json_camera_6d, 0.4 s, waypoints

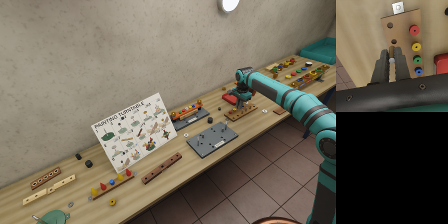R 458 -36 1127, 11 77 63, -51 -51 70, 11. Base. Camera 840, -11 -76 -64
{"arm": {"position": [0.458, -0.036, 1.127], "rotation": [-0.854, 0.395, -0.337, -0.509, -0.505, 0.697], "gripper": 0.011}, "base": [0.000, 0.000, 0.000]}

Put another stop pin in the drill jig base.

{"arm": {"position": [0.351, 0.010, 1.030], "rotation": [-0.854, 0.396, -0.338, -0.510, -0.505, 0.696], "gripper": 0.000}, "base": [0.000, 0.000, 0.000]}
